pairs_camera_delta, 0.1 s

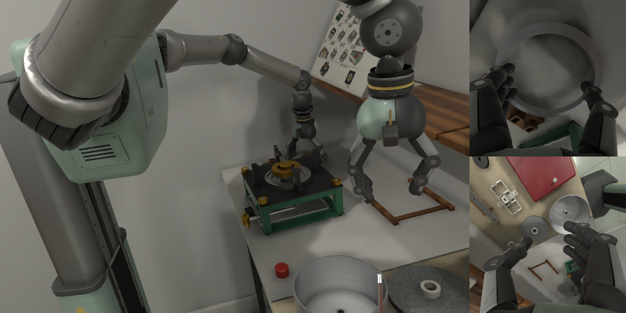R 241 45 581, 16 91 39, -95 3 32, 51, tips 0 -35 145, 23 33 146, 0 34 147, -23 33 147. L 279 1 1471, 14 91 40, 81 13 -57, 111, tips 0 65 146, 23 -59 147, 0 -64 148, -23 -59 147. Base. Camera 1448, -17 -91 -38

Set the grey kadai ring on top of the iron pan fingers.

R: position x=+1 y=+0 z=+0 grip=+1 thumb thumb_x=+0 thumb_y=+0 thumb_z=+0 index index_x=+0 index_y=+0 index_z=+1 middle middle_x=+0 middle_y=+0 middle_z=+0 ring ring_x=+0 ring_y=+0 ring_z=-1 | L: position x=-2 y=-6 z=-4 rotation rx=-0.1 ry=+0.2 rz=-0.4 grip=+15 thumb thumb_x=+0 thumb_y=+24 thumb_z=-10 index index_x=+0 index_y=-13 index_z=-4 middle middle_x=+0 middle_y=-13 middle_z=-5 ring ring_x=+0 ring_y=-14 ring_z=-4 | base forward=+0 left=+0 turn_left=+0.0
